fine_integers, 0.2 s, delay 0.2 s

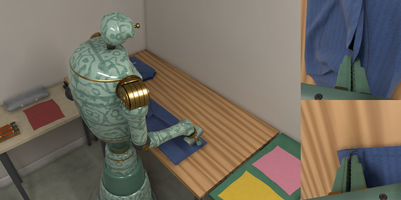R 445 -178 42, 54 -2 -84, -83 -20 -52, 4. L 210 278 59, 51 13 -85, -83 -21 -52, 3. Base. Camera -252 -1015 1245, 32 70 -64, 91 -42 -2
44504,-17752,4193,-21067,17339,-6323,363,20996,27796,5883,-21033,16448,-4628,321,0,0,0

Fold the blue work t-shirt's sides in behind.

43902,-17888,4115,-21065,17384,-6417,558,20430,27664,5505,-21022,16412,-4742,41,13,3,-4
